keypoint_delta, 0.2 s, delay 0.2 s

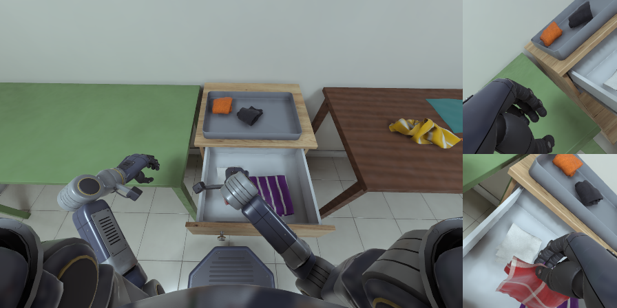R 1 608 256, -1 100 -9, -1 9 100, 0, tips 16 61 119, 21 74 125, 4 72 125, -12 69 122, -27 71 109. L -279 567 298, 11 98 19, -24 21 -95, 27, tips 15 -26 124, 21 -68 125, 4 -67 125, -13 -68 122, -28 -70 109. Base. Head 0 56. Camera 1490, 0 83 56, 100 0 0

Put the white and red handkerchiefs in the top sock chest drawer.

R476540474494497487494499487t503518489i499485496m500492498r500500500l500500500 L500500500500501496502499505t500501500i500500500m499500500r500500500l500500500 B500500500
